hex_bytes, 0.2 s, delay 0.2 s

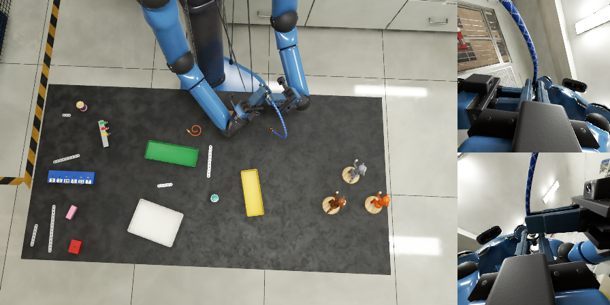R 129 1201 487, 53 -74 40, 70 66 29, 21. L 153 1201 456, -62 -74 -24, 62 -66 43, 11. Base. Camera 1516, 0 98 22, 100 0 0

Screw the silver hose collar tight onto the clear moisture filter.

8017FA8008137FF803FFF8007FF8007F58037FDBC0800800800
